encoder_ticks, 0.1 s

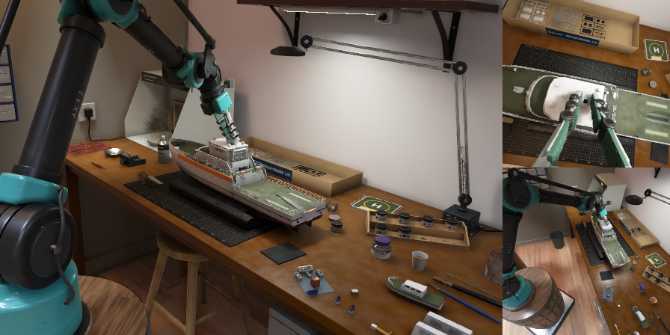R joints -77 33 116 -15 65 33, 449 733 917, 33 36 -87, 74 -67 0, 18. Camera 598 -612 1280, -6 94 -32, 100 8 5
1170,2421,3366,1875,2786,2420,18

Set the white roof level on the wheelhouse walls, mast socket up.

1170,2423,3366,1875,2787,2420,30
